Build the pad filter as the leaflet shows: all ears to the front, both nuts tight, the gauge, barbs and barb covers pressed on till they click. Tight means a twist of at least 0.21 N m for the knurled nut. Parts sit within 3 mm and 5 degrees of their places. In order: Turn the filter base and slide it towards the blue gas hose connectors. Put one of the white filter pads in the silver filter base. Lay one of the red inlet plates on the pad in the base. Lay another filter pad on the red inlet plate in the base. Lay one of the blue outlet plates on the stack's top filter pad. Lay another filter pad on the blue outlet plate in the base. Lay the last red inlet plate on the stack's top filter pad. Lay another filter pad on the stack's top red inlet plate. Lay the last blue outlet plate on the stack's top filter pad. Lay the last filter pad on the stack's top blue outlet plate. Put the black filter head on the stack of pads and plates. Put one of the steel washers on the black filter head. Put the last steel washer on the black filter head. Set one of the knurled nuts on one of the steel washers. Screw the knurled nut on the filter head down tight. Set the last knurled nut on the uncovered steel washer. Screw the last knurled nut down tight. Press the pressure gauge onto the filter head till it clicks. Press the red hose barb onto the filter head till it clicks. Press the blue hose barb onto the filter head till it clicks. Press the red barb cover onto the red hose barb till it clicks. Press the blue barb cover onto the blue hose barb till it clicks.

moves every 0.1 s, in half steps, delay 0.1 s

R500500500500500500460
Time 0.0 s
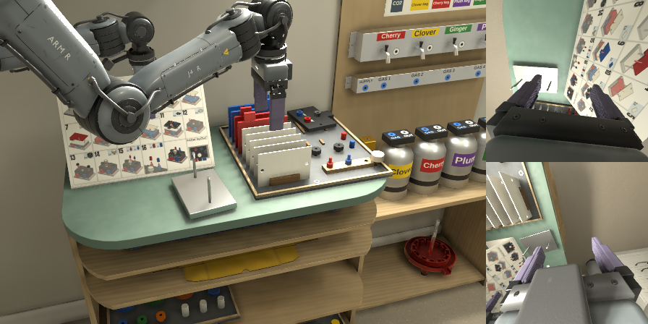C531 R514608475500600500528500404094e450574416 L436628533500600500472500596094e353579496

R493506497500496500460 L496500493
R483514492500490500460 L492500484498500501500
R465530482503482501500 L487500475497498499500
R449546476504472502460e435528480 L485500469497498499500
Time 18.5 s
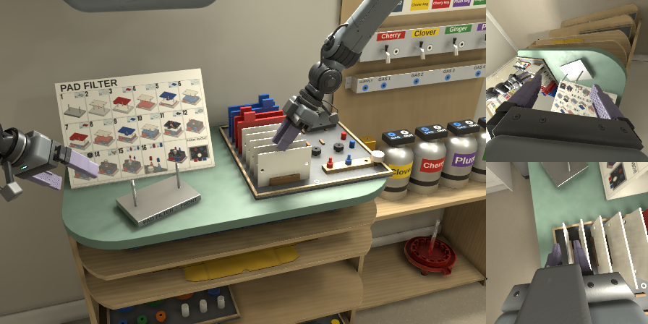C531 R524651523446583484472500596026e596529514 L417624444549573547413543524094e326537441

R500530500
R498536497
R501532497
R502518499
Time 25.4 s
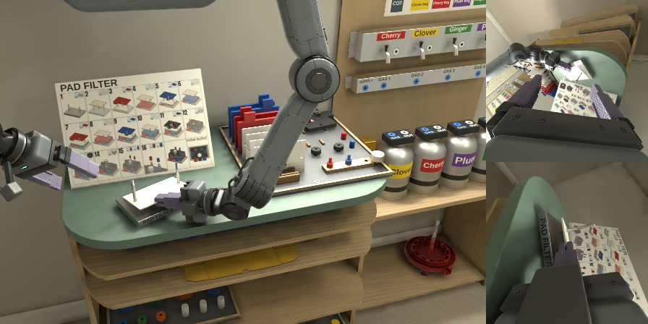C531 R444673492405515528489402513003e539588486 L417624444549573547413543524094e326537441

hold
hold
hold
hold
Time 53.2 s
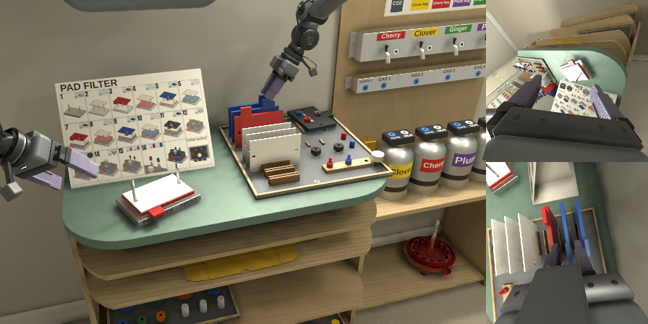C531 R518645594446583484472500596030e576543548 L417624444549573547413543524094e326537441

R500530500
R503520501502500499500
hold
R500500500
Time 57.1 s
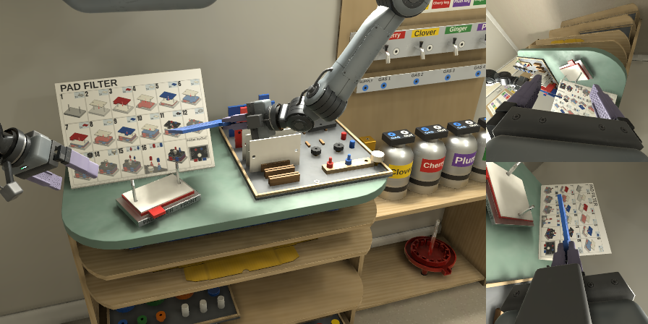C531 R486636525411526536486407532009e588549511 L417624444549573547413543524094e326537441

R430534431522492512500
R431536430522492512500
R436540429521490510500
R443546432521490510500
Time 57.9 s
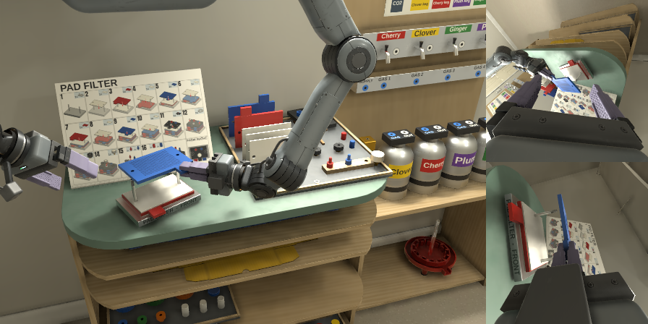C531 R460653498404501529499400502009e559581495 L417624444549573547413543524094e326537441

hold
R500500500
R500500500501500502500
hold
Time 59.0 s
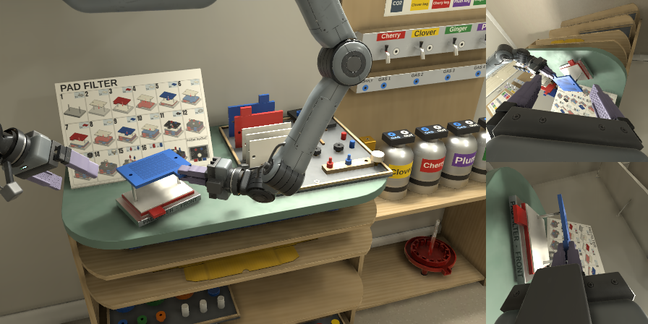C531 R460655497404500529500400500009e556582493 L417624444549573547413543524094e326537441

R500516500
R498518501
R500520500
R500518500
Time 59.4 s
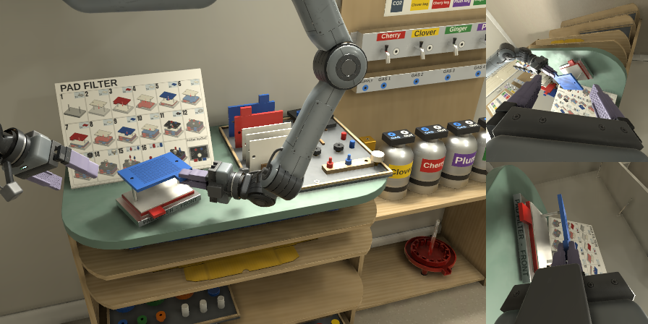C531 R460658497404500529500400500009e553584491 L417624444549573547413543524094e326537441

R500514500
hold
hold
hold
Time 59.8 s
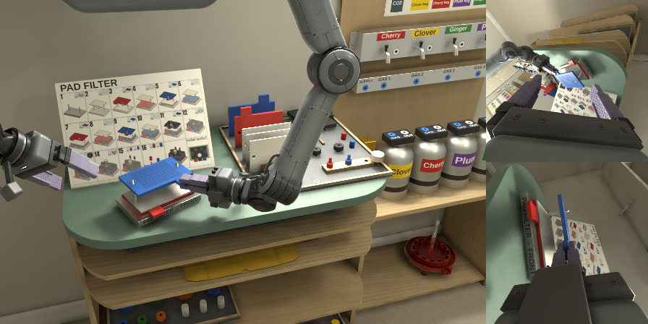C531 R460661497404500529500400500009e550585489 L417624444549573547413543524094e326537441

R500508500499500498500
R500518500496500498500
R500530500495500496500
R500536500495500496500
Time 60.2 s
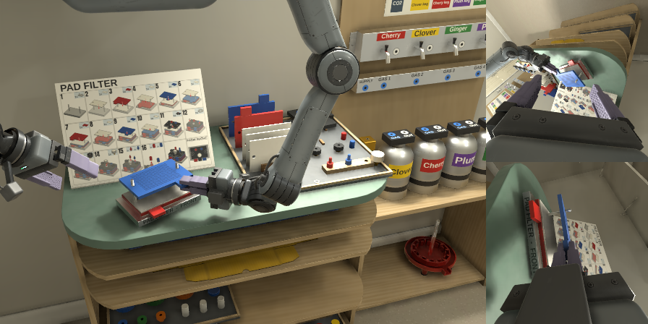C531 R460663497404501529499400501009e549585489 L417624444549573547413543524094e326537441

R500532500495500496500
R500524500496500498500
R500512500497500499500
hold
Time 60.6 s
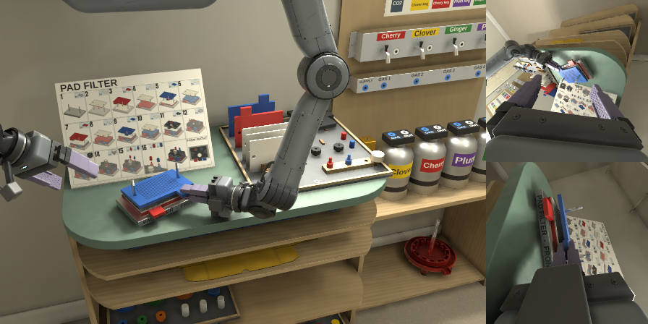C531 R460670497404505529496400505009e543587487 L417624444549573547413543524094e326537441

hold
hold
R499500498500500500510
R499500498500500500507
hold
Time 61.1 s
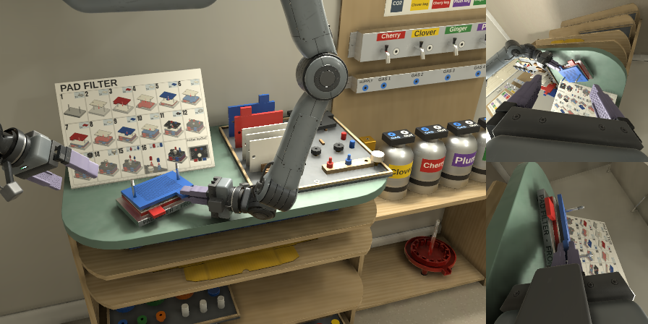C531 R460671497404506529496400505009e543587487 L417624444549573547413543524094e326537441

hold
hold
hold
R509498499
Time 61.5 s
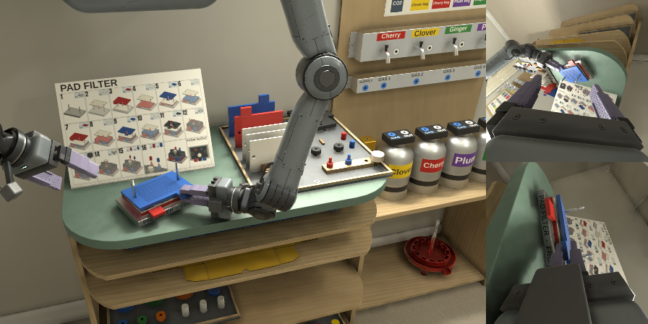C531 R460670497404506529496400505016e543587487 L417624444549573547413543524094e326537441

R523498495
R536492489499500498500
R538478485492502495500
R536460489486504493500
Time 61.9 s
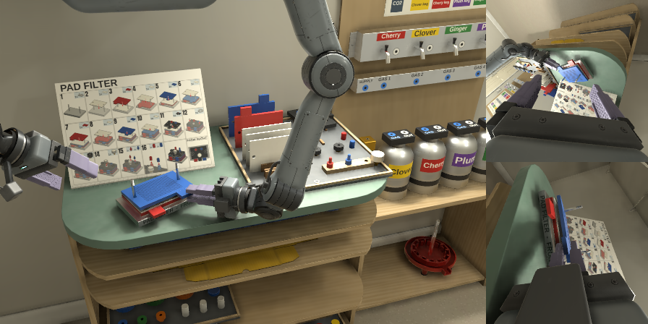C531 R465669495405507529495400506016e546586486 L417624444549573547413543524094e326537441

R530446495478506488500e590452544
R528444506470508483511
R530454521466508484500
R535466532467506485500
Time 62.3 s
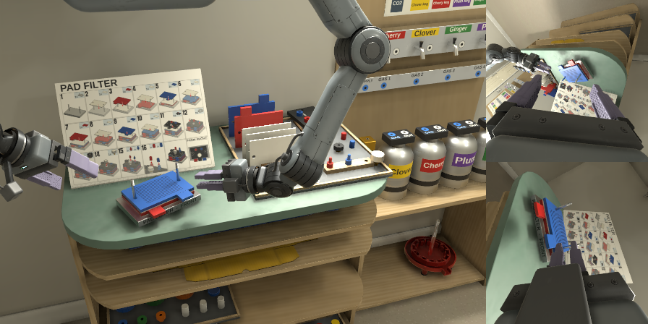C531 R472658495408523531485404526016e565576494 L417624444549573547413543524094e326537441

R537476543469506484500
R538480545468508483500
R541482545468508483500
R541482545469508484500
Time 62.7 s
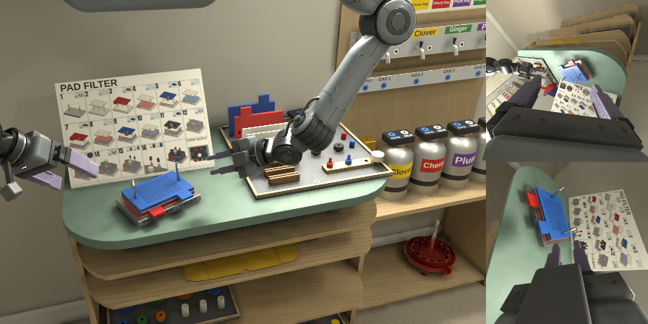C531 R480653504414542528476417550027e579563503 L417624444549573547413543524094e326537441

R539482546469508484500
R541482545468508483500
R541482545468506483500
R541484545468506483500
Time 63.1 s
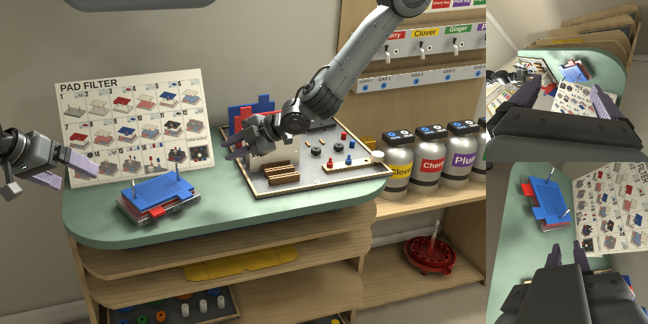C531 R490649514422559521470435570027e588549510 L417624444549573547413543524094e326537441

R542484547468508483500
R545486545468508483500
R546490546468508483500
R547498548466508484500
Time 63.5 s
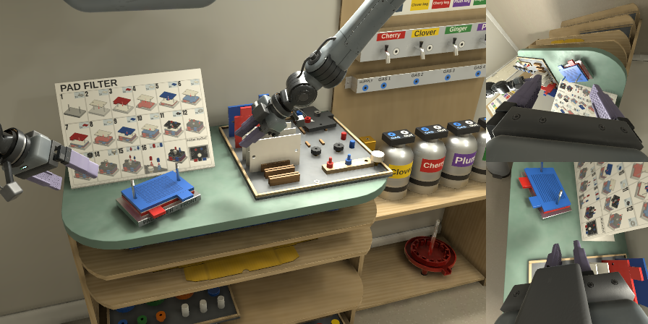C531 R499646524431572509468459585027e593536515 L417624444549573547413543524094e326537441

R548504550466506484500
R552512552468506483500
R559522555468508483500
R553524549471506485500
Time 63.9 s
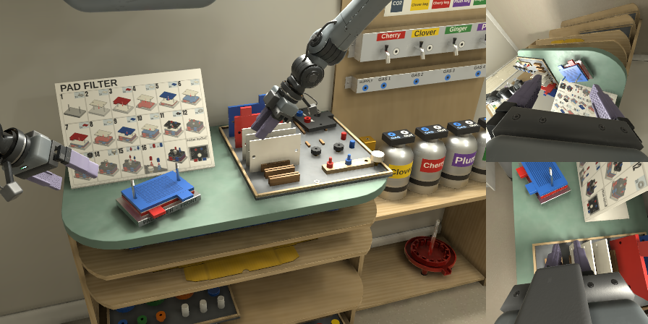C531 R511647535441580494470485594027e594531519 L417624444549573547413543524094e326537441

R537520536481504489500
R520512520488502493500
hold
R501502502
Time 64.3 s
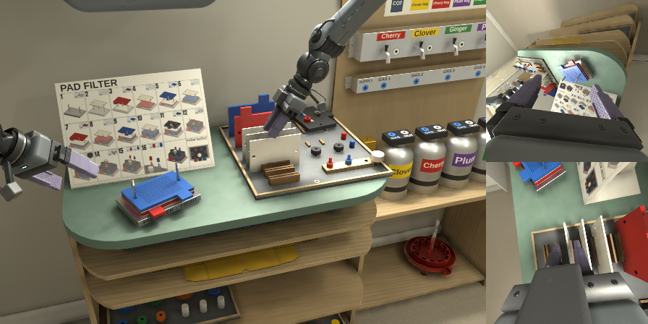C531 R518651542446583485472500596027e592533524 L417624444549573547413543524094e326537441

hold
hold
hold
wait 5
R500514500
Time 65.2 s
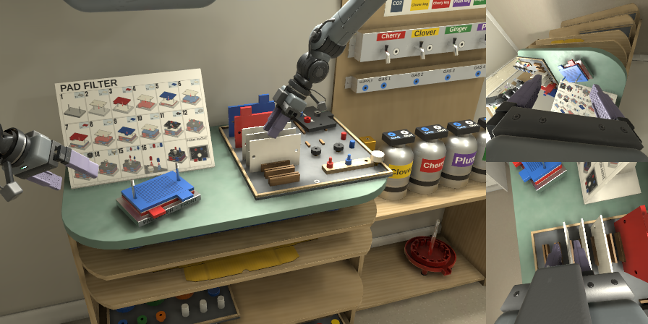C531 R518651542447583484472500596027e592534524 L417624444549573547413543524094e326537441

R499530498
R497536499
R497532499
R500518500
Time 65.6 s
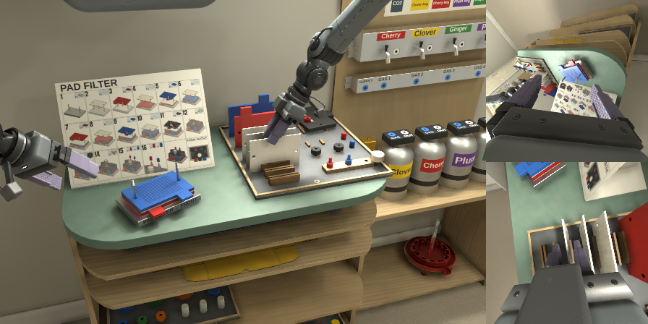C531 R518657542446583484472500596027e590538525 L417624444549573547413543524094e326537441

R502506499
hold
R500500500500500500474
hold
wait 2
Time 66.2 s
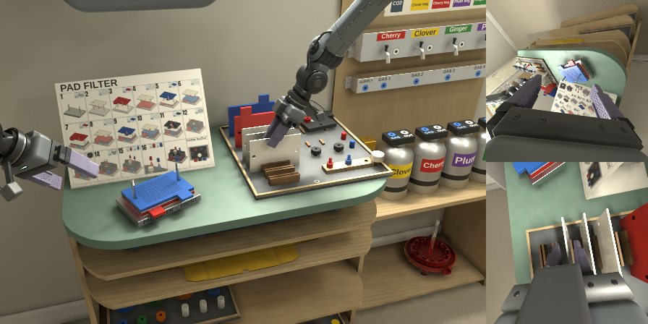C531 R518658542446583484472500596027e590539525 L417624444549573547413543524094e326537441

hold
hold
hold
hold
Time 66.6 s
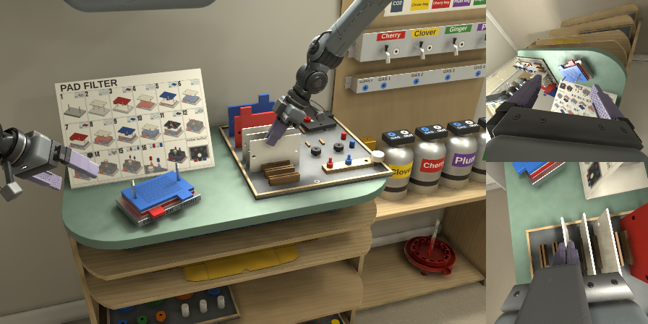C531 R518658542446583484472500596006e590539525 L417624444549573547413543524094e326537441

hold
hold
R501500502500500500510
R501500502500500500507
R500500500
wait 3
